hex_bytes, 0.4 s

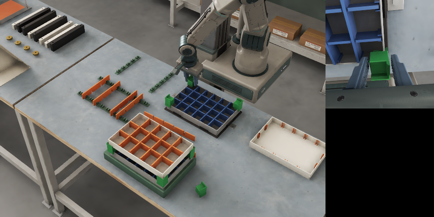R 126 1289 1504, 12 98 16, -79 0 62, 36. Base. Camera 1345, 0 70 72, 100 0 0

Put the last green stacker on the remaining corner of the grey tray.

7E980179480080080096E800800800
